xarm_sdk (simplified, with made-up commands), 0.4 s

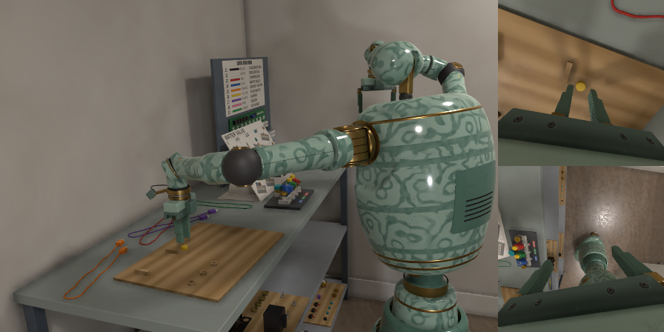R 408 -236 332, 0 0 -100, -57 -82 0, 110. L 384 604 50, 1 0 -100, 60 -80 1, 29. Base. Camera -746 1047 537, 83 -50 -23, -53 -85 -6
right.set_servo_cartesian([407.6, -236.1, 331.9, -179.8, 0.1, -34.7])
right.set_gripper_position(850)
left.set_servo_cartesian([384.0, 604.3, 50.2, 179.5, -0.6, 37.2])
left.set_gripper_position(223)
base.move(0.0, 0.0, 0.0)

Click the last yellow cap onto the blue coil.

right.set_servo_cartesian([407.8, -236.3, 331.7, -179.8, 0.1, -34.7])
left.set_servo_cartesian([382.9, 605.1, 29.2, 179.5, -0.6, 37.2])
